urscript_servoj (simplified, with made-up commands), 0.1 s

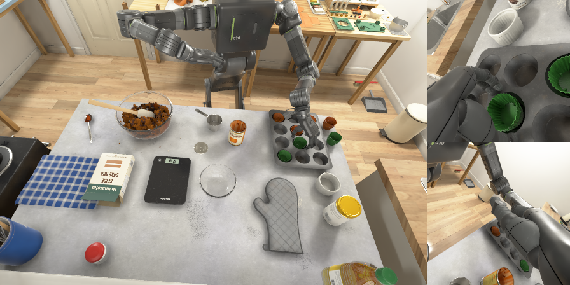R joints 114 72 -101 104 148 -79 -68, 347 -244 302, -4 26 -97, -15 95 26, 0, tips 64 96 80, 23 81 105, 5 84 111, -13 78 106, -32 68 91. L joints 51 18 -47 79 12 -91 66, 597 166 50, 0 0 -100, -87 -50 0, 69, tips 15 -5 124, 24 -89 125, 6 -89 126, -10 -40 66, -22 -39 59. Torso joints 384. Base. Camera 1085 -398 865, -56 15 -82, 20 98 4
right: servoj([1.9936, 1.2614, -1.7643, 1.8126, 2.5760, -1.3726, -1.1852])
right: rq_move(255)
right: set_thumb([0.064, 0.096, 0.080])
right: set_index([0.023, 0.081, 0.105])
right: set_middle([0.005, 0.084, 0.111])
right: set_ring([-0.013, 0.078, 0.106])
right: set_little([-0.032, 0.068, 0.091])
left: servoj([0.8960, 0.3143, -0.8287, 1.3836, 0.2160, -1.5937, 1.1452])
left: rq_move(70)
left: set_thumb([0.015, -0.005, 0.124])
left: set_index([0.024, -0.089, 0.125])
left: set_middle([0.006, -0.089, 0.126])
left: set_ring([-0.010, -0.040, 0.066])
left: set_little([-0.022, -0.039, 0.059])
set_torso([0.384])
set_base([0.000, 0.000, 0.0000])

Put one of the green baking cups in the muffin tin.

right: set_thumb([0.064, 0.095, 0.079])
right: set_index([0.024, 0.081, 0.106])
right: set_ring([-0.013, 0.079, 0.106])
left: rq_move(88)
left: set_thumb([0.015, -0.010, 0.124])
left: set_index([0.024, -0.084, 0.125])
left: set_middle([0.006, -0.084, 0.126])
left: set_little([-0.021, -0.039, 0.059])
set_base([0.000, 0.000, -0.0002])
